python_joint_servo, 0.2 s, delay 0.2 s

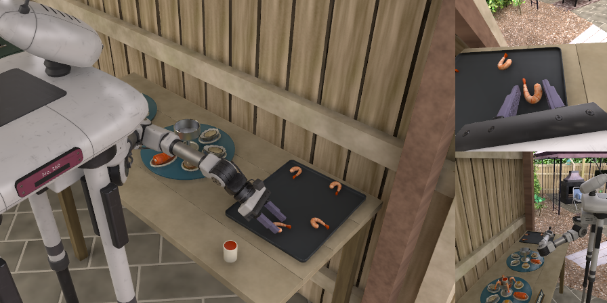R joints -41 72 106 133 134 38 -26, 562 -344 26, 16 -80 -57, -98 -20 1, 46. Torso joints 661. Base. Camera -340 -847 1051, 64 49 -60, 61 -79 0
arm.servo_j([-0.713, 1.265, 1.850, 2.313, 2.336, 0.666, -0.450])
arm.gripper.move(0.046)
torso.move(0.661)
base.move(0.000, 0.000, 0.000)

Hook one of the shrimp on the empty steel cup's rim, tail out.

arm.servo_j([-0.715, 1.259, 1.856, 2.309, 2.343, 0.664, -0.447])
arm.gripper.move(0.042)
